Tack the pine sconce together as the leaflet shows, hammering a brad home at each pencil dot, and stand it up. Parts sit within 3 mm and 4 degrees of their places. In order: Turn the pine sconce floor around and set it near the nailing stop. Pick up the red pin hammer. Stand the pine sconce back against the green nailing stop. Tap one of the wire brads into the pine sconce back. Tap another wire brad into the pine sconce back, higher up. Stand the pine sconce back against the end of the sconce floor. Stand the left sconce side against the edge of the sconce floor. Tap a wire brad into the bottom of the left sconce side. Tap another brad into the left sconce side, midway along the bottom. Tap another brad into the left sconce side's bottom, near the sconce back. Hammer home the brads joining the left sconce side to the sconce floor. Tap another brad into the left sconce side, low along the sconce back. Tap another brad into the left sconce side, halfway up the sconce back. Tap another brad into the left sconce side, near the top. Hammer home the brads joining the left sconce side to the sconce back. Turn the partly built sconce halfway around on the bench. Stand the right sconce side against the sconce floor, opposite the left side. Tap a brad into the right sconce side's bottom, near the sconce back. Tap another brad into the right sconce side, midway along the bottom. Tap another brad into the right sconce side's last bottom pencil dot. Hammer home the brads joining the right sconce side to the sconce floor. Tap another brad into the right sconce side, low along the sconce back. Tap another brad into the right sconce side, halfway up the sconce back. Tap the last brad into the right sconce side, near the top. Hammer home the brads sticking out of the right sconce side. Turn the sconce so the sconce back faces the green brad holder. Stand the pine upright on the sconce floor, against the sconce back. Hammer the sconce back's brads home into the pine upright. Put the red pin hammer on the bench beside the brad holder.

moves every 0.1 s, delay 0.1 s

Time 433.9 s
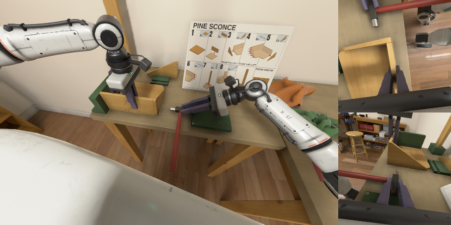C552 R514599331415551511513500599021e601571255 L463592330500600501481501402010e392527306 E520552

R434500502
R479499498
R525499496
R535502499 L497501500
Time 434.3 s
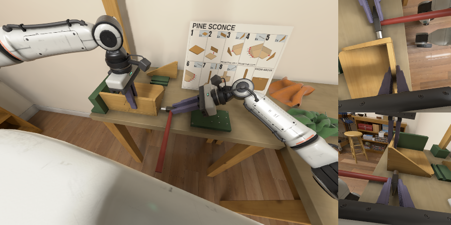C552 R505599331415551512514500599021e597571258 L463592330500600501482501402010e391528306 E520552

R524499501 L497501500
R507499501
hold
hold
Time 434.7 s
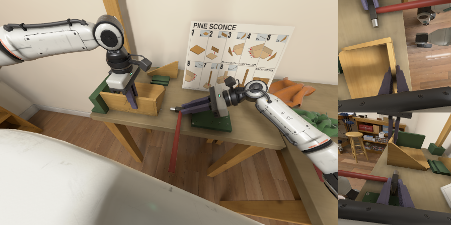C552 R514599331415551512514501599021e601572254 L463592330500600501481501402010e392527306 E520552

hold
R462499502
R435498502
R478498498
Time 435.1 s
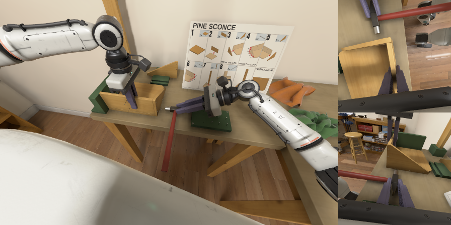C552 R503599331415551512514501599021e598572256 L463592330500600501482501402010e391528306 E520552

R525498496
R536502498
R525500501
R507499501
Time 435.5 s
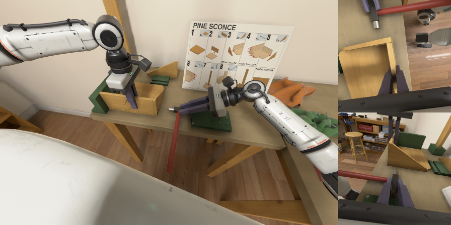C552 R513599331414550512514501599021e600572255 L463592330500600501481501402010e391527306 E520552

hold
hold
R500499500
R494499501
R461500502
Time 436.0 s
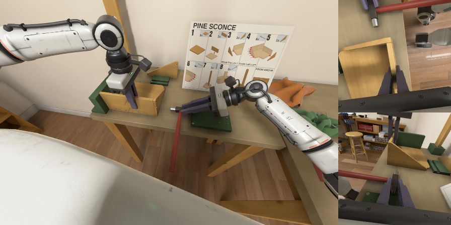C552 R514599331415551512514500599021e601572254 L463592330500600501481501402010e391527306 E520552

R438500502
R481499498
R524499496
R535502498 L497501501
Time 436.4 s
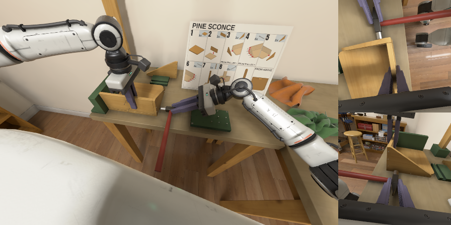C552 R503598331415552511514501599021e596572259 L463592330500600501482501402010e391528306 E520552

R526499500 L497501501
R508499501
R502499501
hold
